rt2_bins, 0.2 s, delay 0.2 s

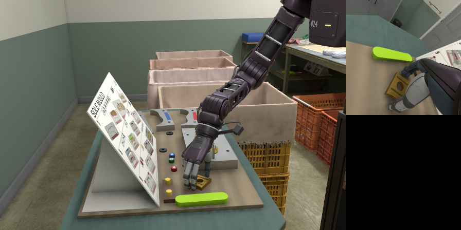R 444 42 26, 0 0 -100, 71 70 0, 65, tips 13 1 105, 20 78 105, 6 78 105, -8 34 55, -18 33 50. Base. Camera 607 784 483, -12 -93 -34, -99 13 -2

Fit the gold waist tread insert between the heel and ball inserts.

0 128 128 128 128 128 128 103 128 131 128 128 124 128 128 124 128 128 128 128 128 128 128 128 128 128
